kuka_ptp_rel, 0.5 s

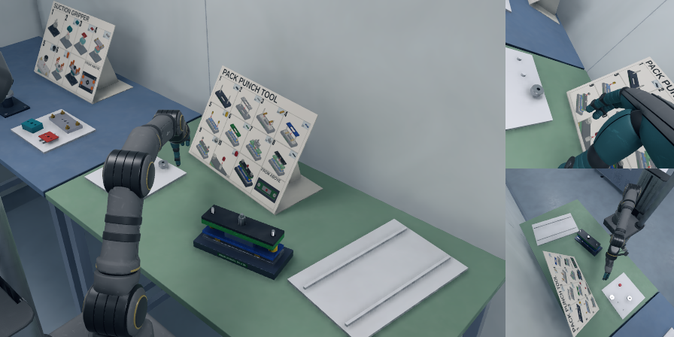R joints -31 27 6 80 -5 27 3, 531 353 144, 12 9 -99, 81 57 15, 72, tips 13 -3 105, 21 81 106, 6 81 105. Torso joints 496. Base. Camera -319 -734 1013, 60 57 -56, 69 -73 -1

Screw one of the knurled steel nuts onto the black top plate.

PTP_REL {A1 -5.56, A2 22.72, A3 1.91, A4 -26.35, A5 -2.06, A6 1.53, A7 -2.65}
GRIP(71.9)
